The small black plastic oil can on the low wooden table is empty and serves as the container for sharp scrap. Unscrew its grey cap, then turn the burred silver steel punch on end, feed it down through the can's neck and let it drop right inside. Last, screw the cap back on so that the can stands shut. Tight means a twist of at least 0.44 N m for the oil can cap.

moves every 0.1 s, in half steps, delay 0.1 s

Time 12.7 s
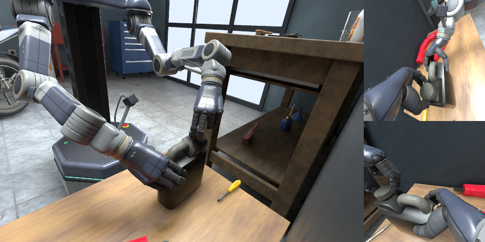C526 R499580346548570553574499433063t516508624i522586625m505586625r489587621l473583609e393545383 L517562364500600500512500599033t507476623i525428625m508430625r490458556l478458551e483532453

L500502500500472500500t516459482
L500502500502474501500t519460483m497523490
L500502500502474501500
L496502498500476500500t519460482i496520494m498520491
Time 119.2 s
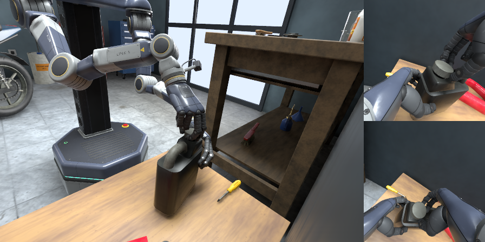C526 R509561361500600500562500422031t513523623i523577625m505562623r490543556l478542551e418532391 L512585364456548424414502552064t520491624i522412625m505412625r488412621l472416609e459560473

R497450497t501487501i500513500m501520502r500499503l501498503
R477440482t501482501i500518500m501528501r500497505l500499503 Lt500455488i498527497m499512499r500507500
R460446466t501487501i500511500m501521501r500498506l500498505e483488469
R463458465i500501499m501508500
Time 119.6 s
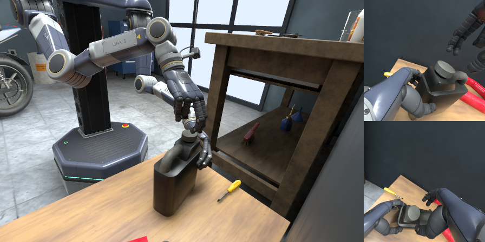C526 R505550358500600500563500422071t514506624i524593626m506591625r490540561l478540555e416529386 L511585364455548425415503552064t519490624i522412625m505412625r488412621l472416609e459560473

R473472476i500496500m501499500l500500503
R488488488r500500502l501500502
Rr500500502
R498500499r500500502
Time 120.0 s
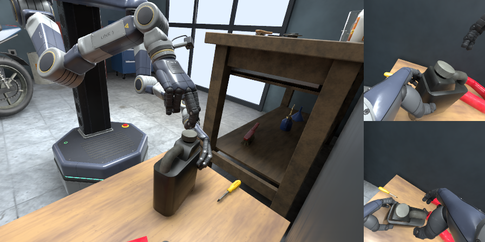C526 R502546354500600500563500422070t515504624i524589625m507590625r490540564l479539558e415529384 L511585364455548425415503552064t519491624i522412625m505412625r488412621l472416609e459560473

Rr500500502l500500501
hold
Rt500498500i500503500m499501500r500500503
Rt500492501i499509501m499506501r499500518l501497508
Rt500487500i498514500m498512501r497517545l500503531
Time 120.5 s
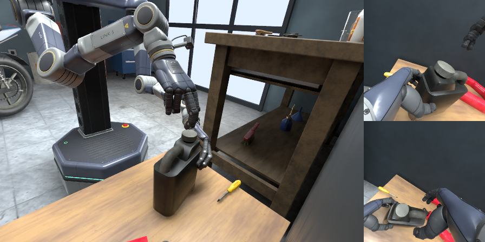C526 R502546354500600500563500422077t515501625i523594626m506592625r490539572l479538561e415529384 L511585364455548425415503552064t519491624i522412625m505412625r488412621l472416609e459560473

Rt501487498i498512498m498514500r497548551l496530547
Rr498561533l492561534
Rr500548509l493559509
Rr501520499l498530495
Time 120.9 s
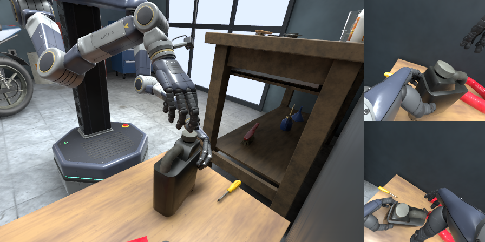C526 R502546354500600500563500422096t515488623i521605625m504605625r487598623l472593608e415529384 L511585364455548425415503552064t519491624i522412625m505412625r488412621l472416609e459560473

Rm500501500r500509499l500510495
Rl500507497
R500500500
R494510484507494494500
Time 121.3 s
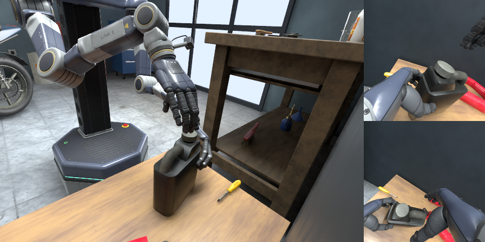C526 R502546354500600500563500422096t516488623i521605625m504606625r487607622l472603603e415529384 L511585364455548425415503552064t519491624i522412625m505412625r488412621l472416609e459560473

R482522464516486487500
R472534443524480480500
R468542428529476473500
R466550425532476470500
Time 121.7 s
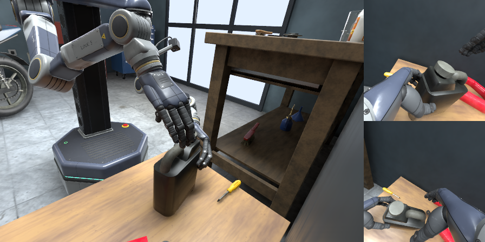C526 R498552345510598515572503430096t516488623i521605625m504606625r487607622l472604602e408533382 L511585364455548425415503552064t519491624i522412625m505412625r488412621l472416609e459560473

R469554430532476470500
R482552455526480474500
R497544486519484480500
R504528502511492489500
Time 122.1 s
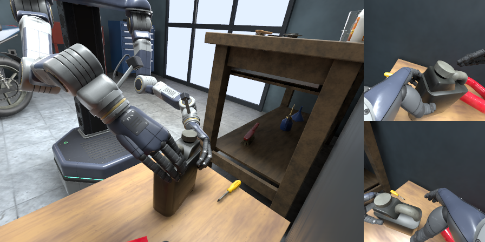C526 R494564334526588541584501445096t515488623i521605625m504606625r487607622l472604602e403534379 L511585364455549425415503552064t519491624i522412625m505412625r488412621l472416609e459560473

R501510503503498497500
hold
hold
hold
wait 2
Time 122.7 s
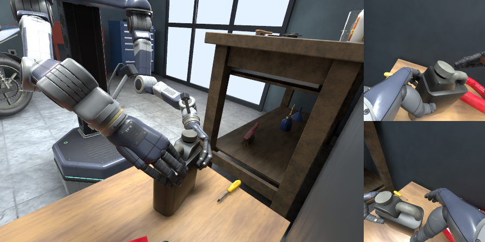C526 R494565334527587542584500446096t515488623i521605625m504606625r487607622l472604602e403534379 L511585364455548425415503552064t519491624i522412625m505412625r488412621l472416609e459560473

R506520511 L498510504t500459491i498524497m500512499r500506500
R513538521 L499504502t499481498i499511500m500505500r500503500
R514544523 L499504502t501500500i500499500m500499500r500499500
R514542523 Lt501501500i500498500m500498500r500498500l500498500
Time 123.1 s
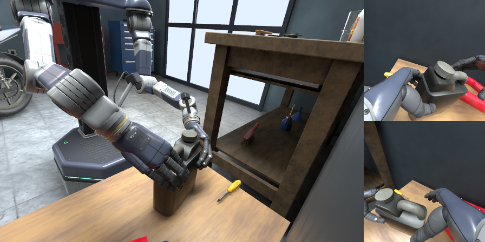C526 R496571337526587542584500446096t515488623i521605625m504606625r487607622l472604602e403536380 L512585364455549425415502553065t519492624i522412625m505412625r488412621l472416609e459560473

R511534520 Lt501502500i500497500m500497500r500497500l500496500
R507524514 Lt500503499i500496500m500496500r500496500l501498500
R504516510 Lt498512499i500491500m500491500r500491500l501493499
R501508507 L501496503t497517499i499488499m500485500r500488500l500488496
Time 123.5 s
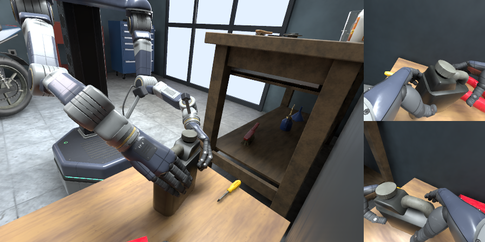C526 R498578341526587542584500446096t515488623i521605625m504606625r487607622l472604602e404538384 L511586364455549426415501553078t519498624i522405626m505405625r488405621l473411609e459560473

L506492511t497516498l500486494
L514484523t498508499i499494499r500493500
L522474540r500496500
L528464551t499500500l499494497
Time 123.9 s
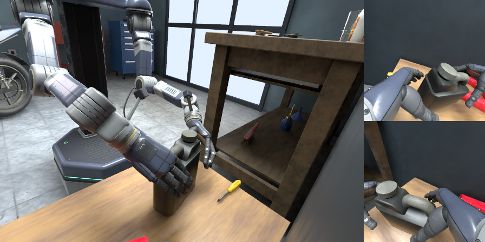C526 R498579341527587542584500446096t515488623i521605625m504606625r487607622l472604602e404539384 L514582369455549426415501552096t516513623i521394624m505393625r488394621l473400605e459561475

L527466548r500499500
L523474538
L513486521
hold
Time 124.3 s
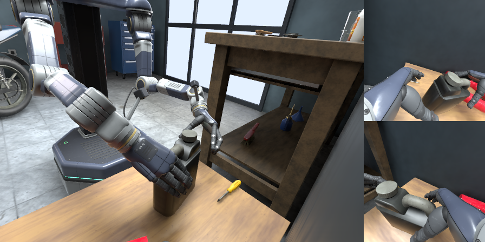C526 R498579341527587542584500446096t515488623i521605625m504606625r487607622l472604602e404539384 L519577377455549426415501552096t515512623i521394624m505393625r488393621l472395602e460562478

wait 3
R499498502
R498496504
hold
R499498502
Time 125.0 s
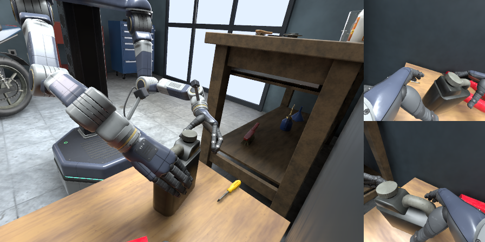C526 R498578341527587542584500446096t515488623i521605625m504606625r487607622l472604602e404539384 L519577377455549426415501552096t515512623i521394624m505393625r488393621l472395602e460562478

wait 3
Lr500503501
Li501500500r500525501l501510505
Li502500500m501500500r501555484l504540505
Li502500500m502500500r502558458l507562483
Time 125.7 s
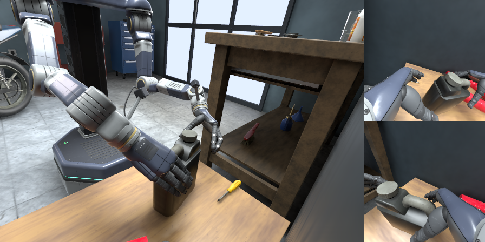C526 R498578341527587542584500446096t515488623i521605625m504606625r487607622l472604602e404539384 L519577377455549426415501552096t515512623i522394624m505393625r488411623l473403606e460562478

Li502499500r502535449l505550458
Lr501512467l502522457
Lr501502488l500503478
Lr500500498l501500494
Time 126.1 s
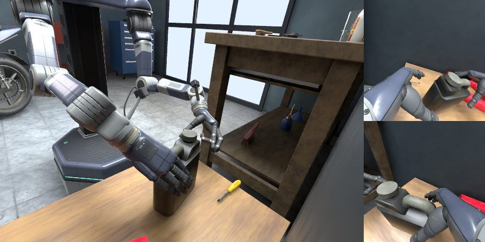C526 R498578341527587542584500446096t515488623i521605625m504606625r487607622l472604602e404539384 L519577377455549426415501552096t515513622i524394624m506393625r490460571l478462566e460562478

Lr500499495l501499496
Lr500500498l501500498
Rt500514502i500491501m500492500r500491500l500494503 L498486499506502496500t500485502i500511501m500509500r500500497l500499497
Rt500517502i500488501m500488500r500488500l500491505 L498468499516504487500t500482502i500515501m500513500
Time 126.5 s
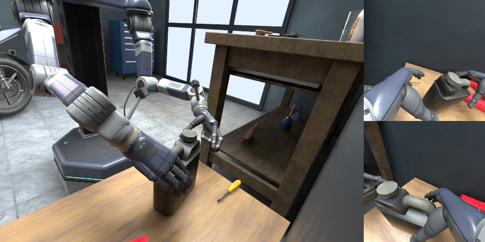C526 R498579341527587542584500446096t516491624i521602625m504604625r487605622l472603603e404539384 L519576377455551427415501553096t515509623i524398625m506396625r490460568l479461561e460561477

Rt499515501i500488500m500488500r500490499l500493504 L499448497527508477500t500489501i500513500m500513500
Rt499510500i500490500m500488500r500490499l500496502 L497434492537510470500t500494500i500504500m500506500
Ri500489500m500488500r500489500l501491503 L492428484540510467500i500503500m500505500
Rt500496500i500489500m500488500r500487500l501491503 L484428476542512468500t500495500m500502500
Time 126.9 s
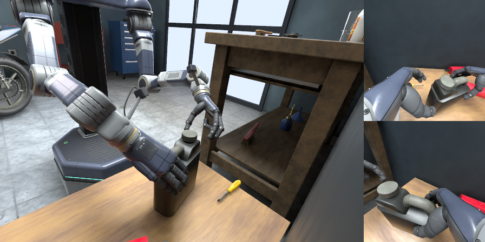C526 R498578341527587542584500446067t515506625i521588626m504588625r487589621l472593608e404539384 L519564375464576446419504559071t516495624i524410625m506408625r490460566l479461560e465557470

Rt501508500i500498500m500500499r500495500 L479434467543512466500t500490500i500506500m500504500r500500498l500500498
Rt501530497i499494500m500500499l500497500 L474440459541512465500t500501500i500501500m500502500r500499500l501500500
Rt502547491i499486499m500496499r500499500 L471448451543512466500i500499500r500500501l500500501
Rt503547488i499479498m500490499r500495500 L467456445543510466500r500500501l500500501
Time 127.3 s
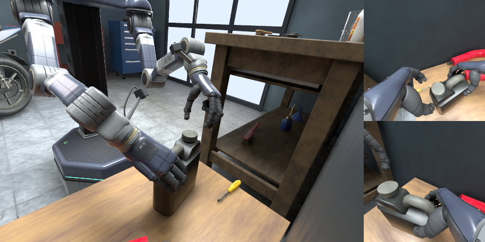C526 R498578341527587542584500446065t516508625i521587626m504588625r487588621l473586609e404539384 L515553369480594473425503566064t515491624i524413625m506411625r490460566l479461559e470548460

Ri500474497m500486498l500499500 L471476455537508470500
Rt502544488r501493500l500498500 L482506475527508477500
Rm501485498 L493518491517506485500
Rt501544488 L497510497
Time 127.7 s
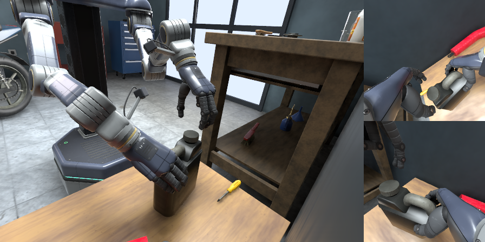C526 R498578341527587542584500446063t516510625i521588626m504588625r487588622l473584609e404539384 L511551361500600500430500572068t515495624i524412625m506411625r490460566l478461560e471534448

hold
hold
R499502502
R499506502
R499510502
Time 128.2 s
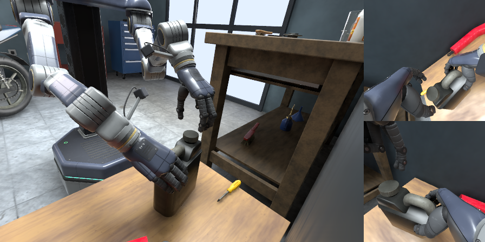C526 R498579341527587542584500446063t516509625i521588626m504588625r488588622l473584609e404539384 L511551361501600500431500572068t515495624i524412625m506411625r490460566l478461560e471534447

R499514502
hold
R498514504
Rt499545488m500487499
hold
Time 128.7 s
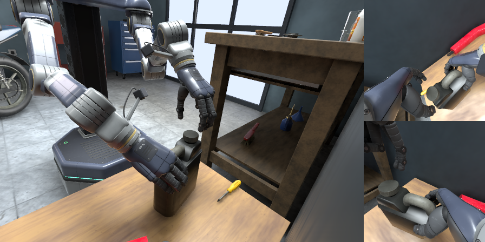C526 R498579341527587542584500446063t517509625i521587626m505588625r488588622l473584609e404539384 L511551361501600500431500572068t515495624i524412625m506411625r490460566l478461560e471534447

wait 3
L500500500
hold
hold
R498516504 L503526499t500495500i500504500m500504500
Rt498545488m500487498 L503550497i500505500m500505500
R498518504 L503548499t500495500i500505500m500505500
L502530501t500495500i500505500m500505500
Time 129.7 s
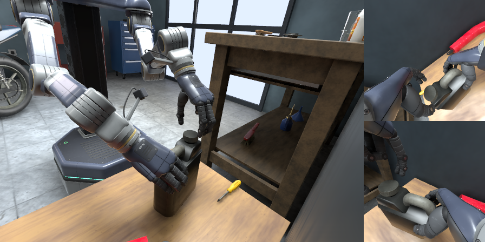C526 R498579341527587542584499446063t516509625i522587626m505587625r488588622l473584609e404539384 L511558361500600500431500572060t516491624i524416625m506415625r490460566l478461560e471537449

L502516501i500505500m500505500
L500510500t499496500i500505500m500505500
Lt499496500i500505500m500505500
L500502500t500496500i500505500m500505500
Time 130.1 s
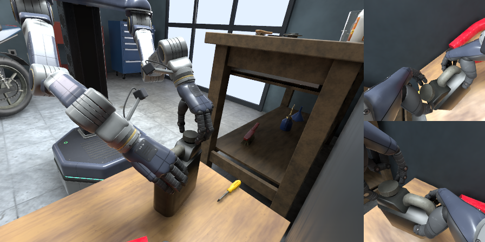C526 R498579341527587542584499446063t516508625i522587626m505587625r488587621l473584609e404539384 L511561361501600500430500572049t515486624i524422625m506422625r490460566l478461560e470538450

R498518504t497546488i499476497 Lt500496500i500505500m500505500
Lt500496500i500505500m500505500
Lt500496500i500505500m500505500
Lt500501500i499500500m500505500
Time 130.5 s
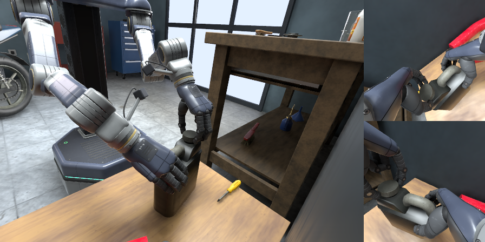C526 R498579341527587542584499446063t516508625i522587625m505587625r488588621l473584609e404539384 L511562360501600500431501572039t515482625i524427626m506428625r490460566l478461560e470538450

Lt501485497i499507498m500506498r500500499l500500499
Lt503468491i498515496m499513495r500500497l501500497
Lt503466489i498517495m499515494
Lt503470491i498515496m500513495r500500497l501499497
Lt503466489i498519495m500517494r500500497
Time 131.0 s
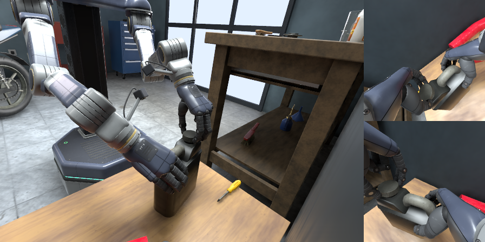C526 R498579341527587542584499446063t516508625i521587625m505587625r488588621l473584609e404539384 L511562360501600500431500572036t515479624i524428625m506429625r490460563l479460557e470538450

Lt504462486i498521494m500519493r500500497l500500498
Lt504460484i497522493m500520492r500500497l500500498
Lt505459484r500500497l500500498
Rt497546487 Lr500499497l500499498
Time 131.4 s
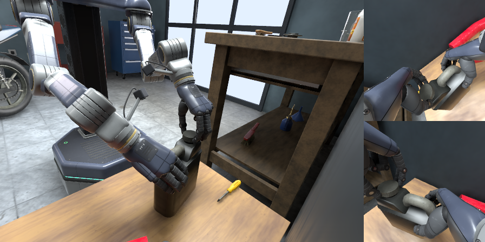C526 R498579341527587542584499446063t516508625i521587625m505587625r488588621l473584609e404539384 L511562361501600500431500572035t515479624i524429625m507429625r490460559l479460554e470538450

Lm499520492l500499498
hold
Lt505459483r500499499l500499498
L500498500500502500500
L500500500500516500500
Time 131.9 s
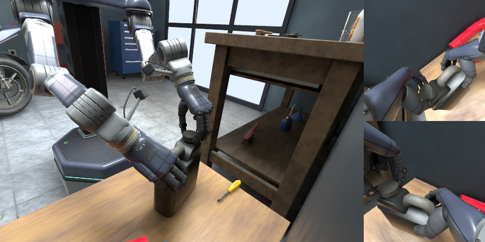C526 R498579341527587542584499446063t515508624i521587625m505587625r488588621l473584609e404539384 L511562361501600500431500572035t515479624i524429625m506429625r490459557l478458551e471538450

L500500500500530500500i498523493r499499499
L500500500500534500500
L500502500500536500500t500459483r500499499
L498502499500536500500
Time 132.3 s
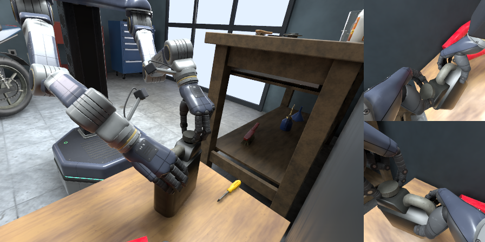C526 R498579341527587542584499446063t515508624i521587625m504587625r488587621l473584609e404539384 L512562361501600500447500585034t522479624i524428625m505431625r490458556l478458551e473538451

L498502499499532502500
L496502500499520502500t492459484
L494502500500510500500t489459484
Rt497545488i500476497m500488499
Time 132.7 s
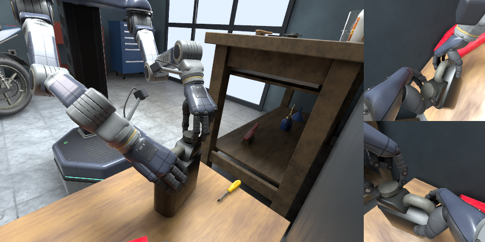C526 R498579341528587542584499446063t515508624i521587625m504587625r488587621l473584609e404539384 L512562361501600499462501593033t526478624i524428625m505432625r490457556l478458551e474538452

Lt487460483
Lt491467489i498519495m501513495
L498500499t495489498i499506499m501504499
L500500500t500501500i500499500m500499500
L502500501t500502500i500498500m500498500
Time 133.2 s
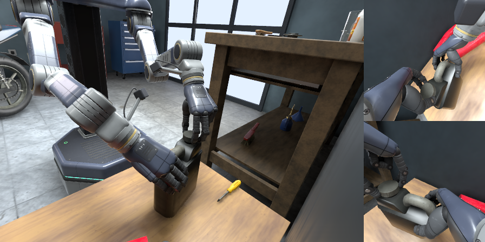C526 R498579341528587542584499445063t515508624i522587625m504587625r488587621l473584609e404539384 L512562361501600500463501593035t527479624i524427626m504432625r490457556l478458551e475538452

Lt499503500i500497500m500496500
Lt499503500i500496500m500496500
L499496502t493511500i500489500m501487500r500500503l500502504
L499478502t491513500i500488500m501485500r500501504l500501503
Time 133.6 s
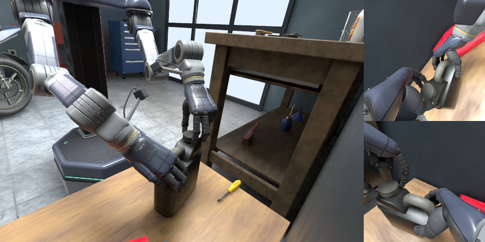C526 R498579341528587542584499445063t515508624i522587625m504587625r488588621l473584609e404539384 L512561361501600500464501593048t525485624i524420626m504425625r490458557l478459551e475538452

R496518505 L501454503t492510500i500492500m501488500r500502507l501502505
L503434512t495504500m501495500r500501504
L504422526t497501500r500500503l500500502
L505422539r500500502l500500502
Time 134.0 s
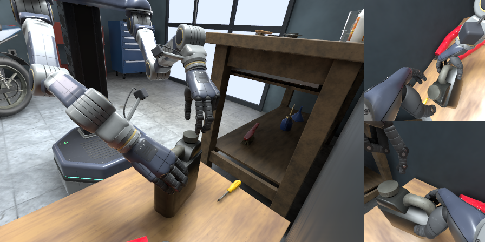C526 R498579341528587542584499446063t515508624i522587625m504587625r488588621l473584609e404539384 L513548364501600499464501593067t516494624i524412626m506413625r490459563l479460556e477534450

L506428548
L507444544t499499500r500500502l500500502
R498518506 L506462531r500500502l500500502
L502480516
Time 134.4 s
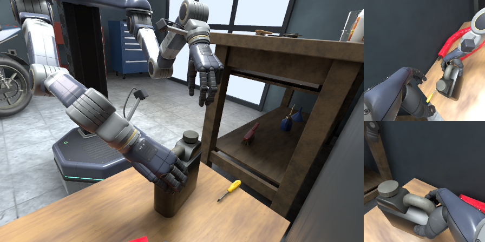C526 R498579341528587542584499445063t515508624i522587625m504587625r488588621l473584609e404539384 L514536372501600499464501593066t515494624i524412626m506413625r490459565l478460558e479533451

Lr500501501
hold
hold
R498508504t497524497i500488500m500494500r500497500
R498500504t500501500i500499500m500499500r500499500
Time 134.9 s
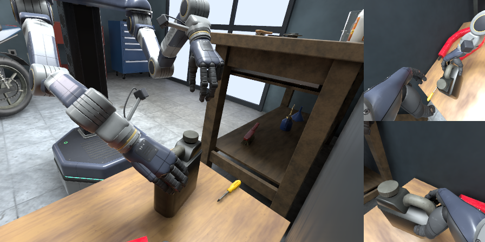C526 R498579341528587542584500445063t515508624i522587625m504587625r488588621l473584609e404538384 L514534373501600500464501593066t515494624i524412626m506413625r490460566l478461559e480532451

R500498504t500498500i500501500m500501500r500501500l500502500
Rt500498500i500503500m500503500r500503500l500503500
Rt500498500i500504500m500504500r500504500l500504500
R499498502t500491499i500508500m500507500r500508500l501505499
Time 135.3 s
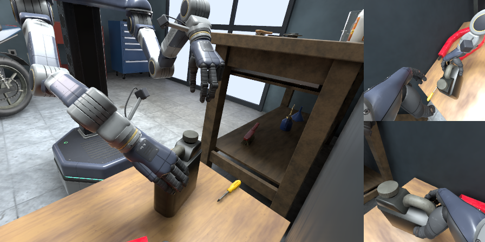C526 R499579341527587542584500446070t515505624i522589626m504590625r488590622l473587609e404539384 L514534373501600500464501593066t515494624i524412626m506413625r490460566l478461559e480532451

Rt500486499i500513500m500514500r500513500l500511497
R498496499t500489500i499507500m500510500r500509500
R495486496t500496501m500504500r500503500
R490470487m500498500l500504498
